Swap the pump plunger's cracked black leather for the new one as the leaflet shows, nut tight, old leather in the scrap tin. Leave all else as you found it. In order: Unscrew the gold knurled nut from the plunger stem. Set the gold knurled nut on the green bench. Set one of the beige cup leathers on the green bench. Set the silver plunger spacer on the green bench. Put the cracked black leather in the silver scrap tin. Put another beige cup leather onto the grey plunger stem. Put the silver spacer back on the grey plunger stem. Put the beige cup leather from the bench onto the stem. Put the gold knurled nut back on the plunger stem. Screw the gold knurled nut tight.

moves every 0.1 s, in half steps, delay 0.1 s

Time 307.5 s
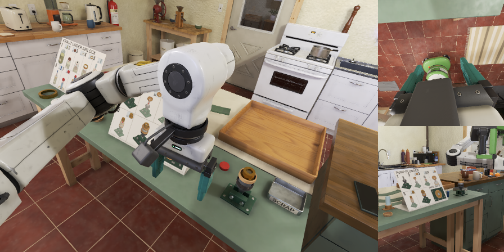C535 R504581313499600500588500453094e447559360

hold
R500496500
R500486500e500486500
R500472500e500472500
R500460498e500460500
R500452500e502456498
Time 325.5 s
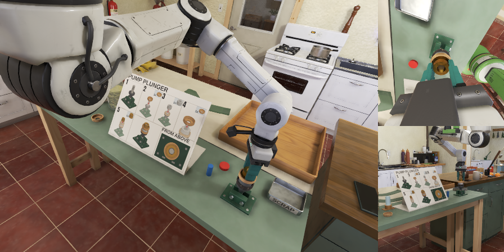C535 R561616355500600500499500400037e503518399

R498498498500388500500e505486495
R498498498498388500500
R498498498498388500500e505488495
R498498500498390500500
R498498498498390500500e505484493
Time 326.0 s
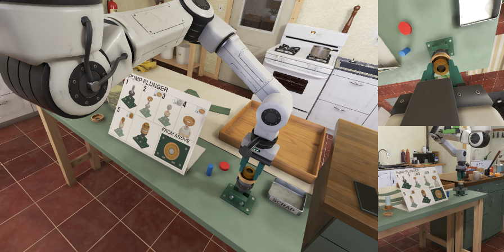C535 R561616355500600501586500449037e505515398

R498500498498388500500
R500500498498388500500e505484493
R498500498498388500500
R498500500500396500510
R498500500500434500508e503490496
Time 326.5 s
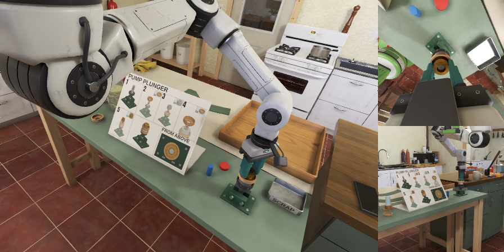C535 R561615355500600500588500548037e506511396

hold
R500500498500496500500
hold
R500498500
R500498500500508500500
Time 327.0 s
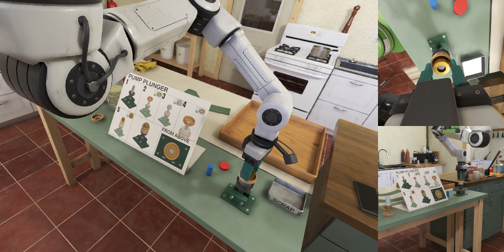C535 R561616355500600500569500572045e507510395

R500498500500546500500
R500500500500588500500e492514509
R500500500500608500500e492514509
R500500500500610500500e495510505
R500500500500610500500
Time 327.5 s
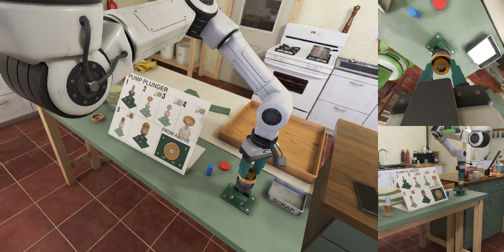C535 R561615355500600500597500526045e506512397

R500498500500612500500e493510507
R500498500500612500500
R500500500500612500500e495510505
R500500500500612500500
R500500500500610498500e495510505
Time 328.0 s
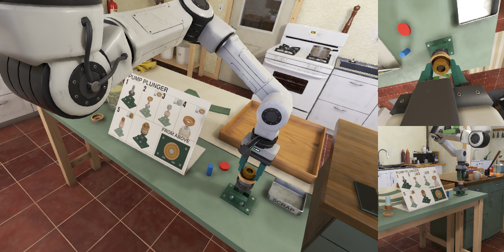C535 R561615355500600500571500430045e504516398

R500500500500610498500
R500500498502612500500e497508504
R500500500502612500500
R500498500500612500500e498504502
R498498500500610500500
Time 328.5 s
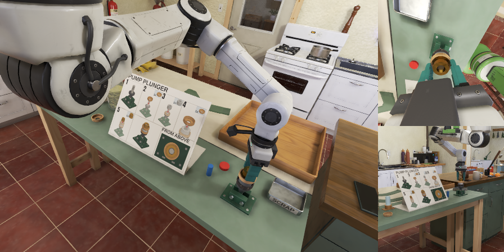C535 R562615355500600500475500403045e503519400

R500498498502610500500e497508504
R500500500500612500500e497510504
R500500500500612500500
R500500500500610498500e498506502
R500500500500610500500
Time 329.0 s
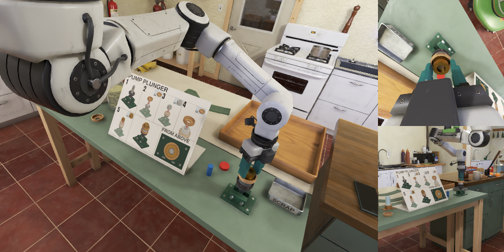C535 R561615355500600500404499472045e502521401

R500500500502612500500e500502500
R500500500500612500500
R498498500500612500500e498504502
R498498502500610500500e498502502
R500500500500610498500e500502500
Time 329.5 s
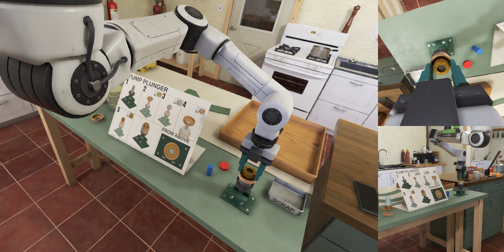C535 R561615355499600500427500569045e502523401

R500500500500610500500
R500500500500612500500e500504500
R500500500500606500460
R500498498500570500460
R500498500500530500460
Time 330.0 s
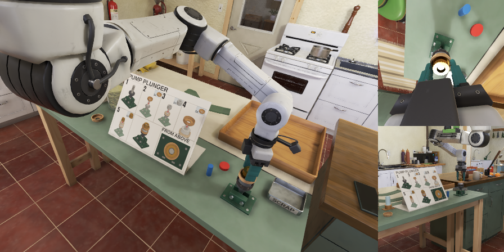C535 R561616355500600500521500598045e502524401

R500500500500510500500
R500500500500502500460
R500500500500500500490
R500500500500500500490
R500500500500500500490
hold
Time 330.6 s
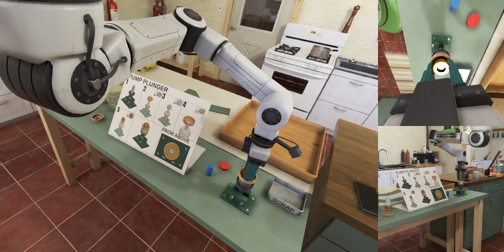C535 R561615355500600500534500594037e501524401

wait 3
R500500500500452500500e502492498
R500500500500406500500
R500500500500390500500e502492498
R500500500500388500500
R500500500500388500500e500496500
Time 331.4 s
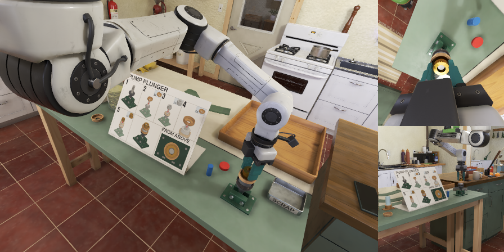C535 R561615355500600500471500596037e502523401

R500500500500388500500e502494498
R500500500500388500500
R500500500500388500500e500496500
R500500500500388500500e503488496
R500500500500388500500
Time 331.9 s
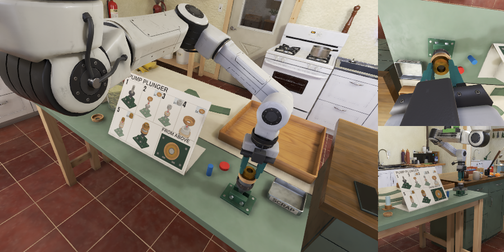C535 R561615355500600500405500533037e502522401

R500500500500388500500e500496500
R500500500500388500500e502490498
R500500500500388500500
R500500500500388500500e500494500
R500500500500388500500e502490498
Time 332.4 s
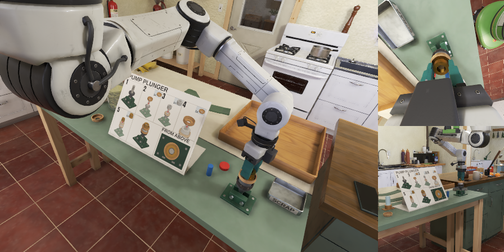C535 R562615355500600500432500427037e503520400

R500500500500388500500e503486496
R500500500500388500500
R500500500500388500500e500488498
R500500500500388500500
R500500500500388500500e503486496
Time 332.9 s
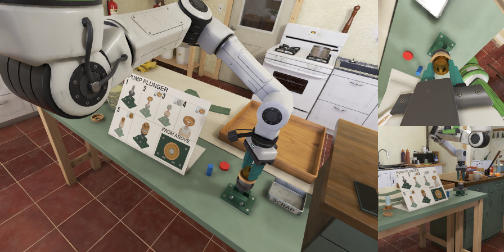C535 R562615355500600500529500404037e504517399

R498500500500388500500
R498500500500388500500e503486496
R498500500500388500500
R500500500500388500500e505486495
R500500500500388500500
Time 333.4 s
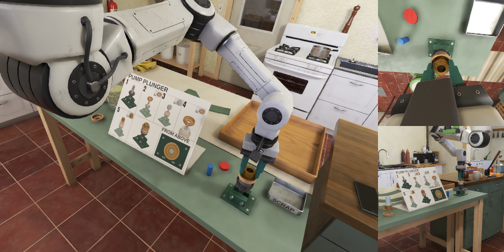C535 R561615355500600500597500477037e505514398

R500500498500388500500e505482493
R500500500500388500500
R500500500500394500510e505484493
R500500500500434500508
R500500500500476500500
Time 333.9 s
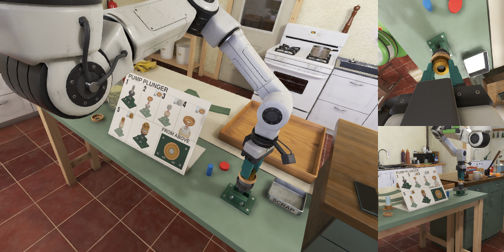C535 R561615355500600500573500568037e506510396

hold
hold
hold
R500500498500508500500
R500500498500546498500
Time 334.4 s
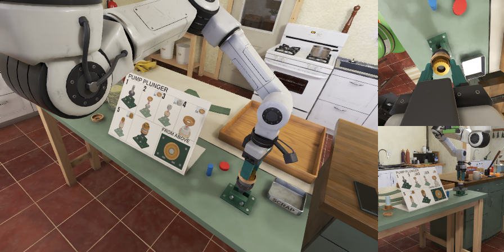C535 R561615355500600500571500571045e507510396

R500498500500588498500e493508507
R498498500500608500500
R498500500502610500500e495514507
R500500500500610500500
R500498500500612500500e495512505
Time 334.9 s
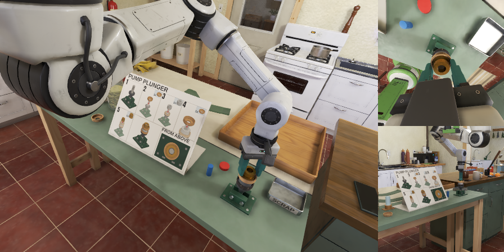C535 R561615355501600500600499494045e505513397

R500500500500612500500
R500500498500612500500e497510504
R500500500502610500500
R500498500502610500500e497510504
R500500500500612500500e495512505
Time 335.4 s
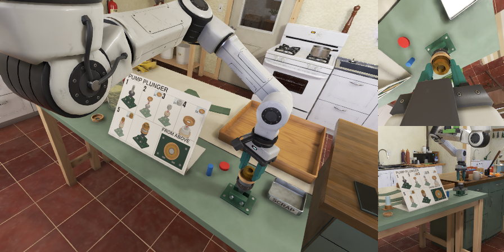C535 R561615355500600500546500411045e504516399

R500500500500612500500
R500500500500610500500e498506502
R500500500500610500500
R500498500500612498500e498506502
R500498500500612498500
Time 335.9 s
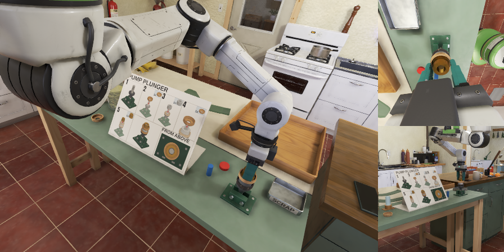C535 R561615355500600499446499416045e503519400

R500500500502612500500e500508502
R498500500502610500500e500504500
R500498500500610500500
R500500500500612500500e498504502
R500500500500612500500
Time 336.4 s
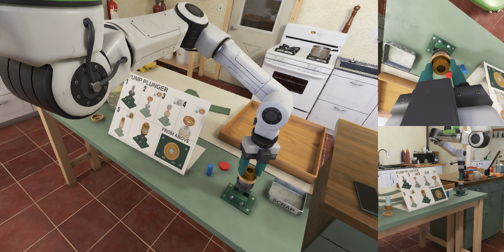C535 R561615355500600500400500503045e502521401

R500500498500610500500e497506504
R500500500500610498500
R500500500500612498500e498504502
R498500500500612500500
R500498500502612500500e500502500
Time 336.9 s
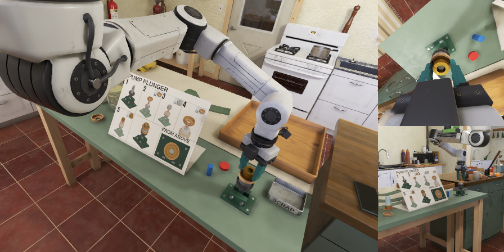C535 R561615355500600500452500588045e502523401

R500498500502610500500e500498500
R500498500500604500460
R500498500500570500460e498502502
R500500500500532500460
hold
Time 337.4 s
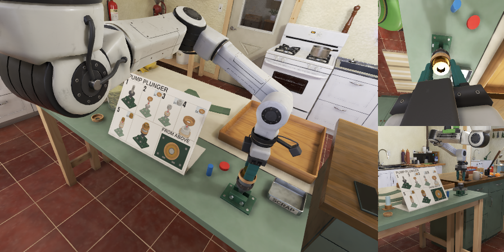C535 R561615355500600500533500594045e501524401

hold
R500500500500500500460
hold
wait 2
R500500500500454500500e500498500
R500498500500406500500e502496498
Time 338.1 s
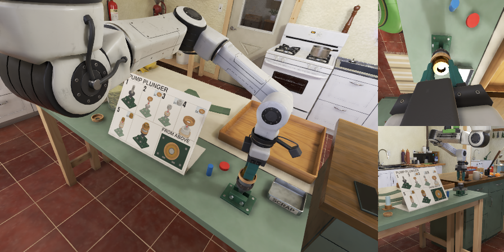C535 R561615355500600500535500594037e501524401

R500498500500390500500e502496498
R500498500500388500500e502494498
R500498500500388500500e502494498
R500498500500388500500e500494500
R500498500500388500500e500490498
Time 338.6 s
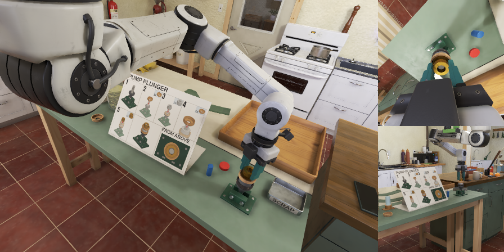C535 R561615355500600500443499582037e502522401

R500498500500388500500
R500498500500388500500e500496500
R500498500500388500500e502488498
R500498500500388500500
R500498500500388500500e500496500
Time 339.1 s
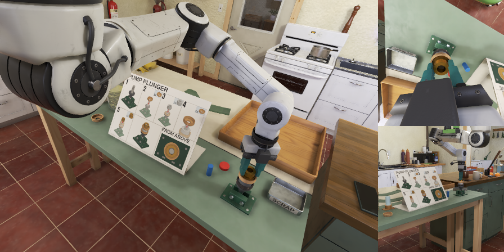C535 R561615355499600500400499492037e503521400

R500498500500388500500e500492500
R500498500500388500500e500486498
R500498500500388498500
R500498500500388500500e500488498
R500498500500388500500
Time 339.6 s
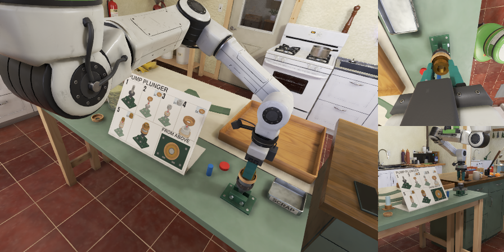C535 R562615355500600500457500410037e503519400

R500498500500388500500e502490498
R498498500500388500500e503486496
R498498500500388500500
R498498500500388500500e503488496
R498498500500388500500e505484495
